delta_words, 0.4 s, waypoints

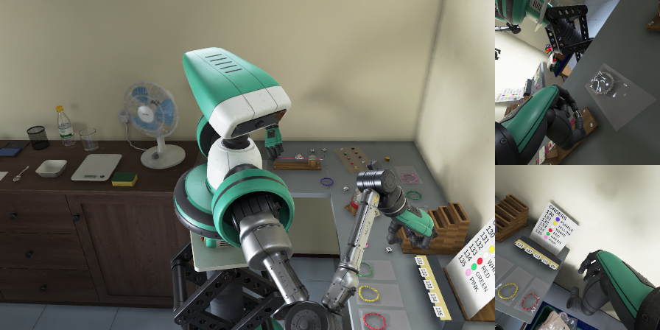R 363 705 745, 1 100 1, 100 0 -7, 17, tips 17 24 106, 17 69 108, 6 43 74, -10 40 66, -21 39 60. L 92 981 1611, 26 96 -5, 18 0 98, 5, tips 18 -31 107, 18 -60 108, 7 -44 67, -10 -41 60, -21 -40 54. Base. Camera 1022, -2 53 85, 100 3 0

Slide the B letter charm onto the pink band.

R right 0 tipright 1 close 1t500500500i501499500m500500500r500500500l500500500 L right 26 up 1 near 2 tipaway 0 close 2t500499498i500503499m500500500r500500500l500500500 B500500499
